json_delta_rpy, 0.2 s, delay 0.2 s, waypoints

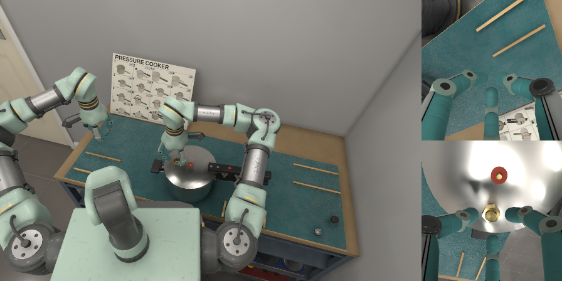R 427 -58 190, 0 0 -100, -88 47 0, 39, tips 0 -27 146, 24 14 147, -23 15 146. L 498 223 226, 0 0 -100, 30 95 0, 13, tips 0 15 147, 12 -7 146, -13 -8 147. Base. Camera -151 -113 976, 64 -8 -76, -3 -100 7

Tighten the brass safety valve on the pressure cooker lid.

{"right": {"position": {"x": -1.0, "y": -0.6, "z": 0.0}, "rotation": {"roll": 0.0, "pitch": 0.1, "yaw": 5.0}, "grip": 0.25, "thumb": {"thumb_x": 0.0, "thumb_y": 1.1, "thumb_z": 0.0}, "index": {"index_x": -1.5, "index_y": -1.5, "index_z": 0.0}, "middle": {"middle_x": 0.5, "middle_y": -2.5, "middle_z": -0.1}}, "left": {"position": {"x": -0.1, "y": -0.5, "z": 0.2}, "rotation": {"roll": 0.2, "pitch": -0.2, "yaw": 0.0}, "thumb": {"thumb_x": 0.0, "thumb_y": 0.2, "thumb_z": 0.2}, "index": {"index_x": -0.1, "index_y": 0.2, "index_z": -0.1}, "middle": {"middle_x": 0.3, "middle_y": 0.1, "middle_z": -0.1}}, "base": {"forward": -0.3, "left": -0.2, "turn_left": 0.0}}
